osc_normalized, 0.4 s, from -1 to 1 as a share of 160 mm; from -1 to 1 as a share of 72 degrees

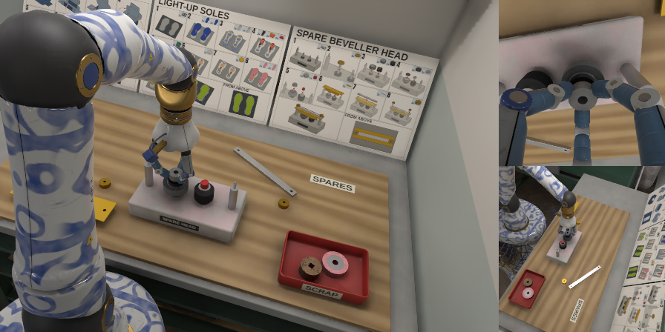R 427 -4 119, 0 0 -100, 63 78 0, 22, tips 0 -18 146, 17 9 145, -17 10 145. Base. Camera -146 -237 721, 73 10 -67, 25 -96 13

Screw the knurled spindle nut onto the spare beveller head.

[0.005, 0.000, 0.000, -0.001, 0.003, -0.698, 0.90, 0.000, -0.007, 0.001, 0.005, 0.007, 0.006, -0.007, 0.001, 0.001, 0.000, 0.000, 0.000]
